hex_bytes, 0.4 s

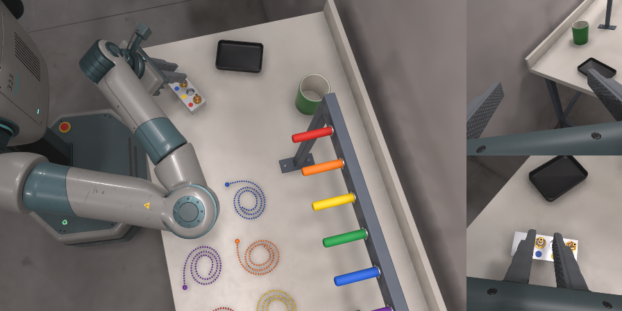R -143 942 511, 44 82 36, 64 0 -77, 26. L -88 767 911, 74 45 -50, -60 9 -79, 128. Camera 1051, 0 95 30, 100 0 0

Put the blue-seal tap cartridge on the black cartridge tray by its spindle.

7917E2981800800800CBD800800800800800800000
